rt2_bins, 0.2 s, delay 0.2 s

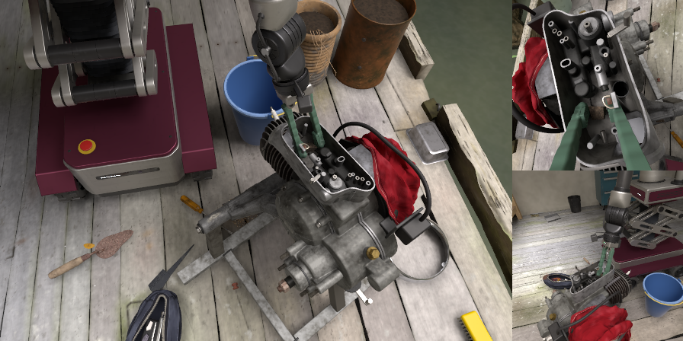R 485 457 495, 34 27 -90, 31 -94 -16, 28. Camera 888 230 1204, -45 12 -88, 20 98 4

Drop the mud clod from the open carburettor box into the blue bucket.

0 128 128 128 129 128 126 255
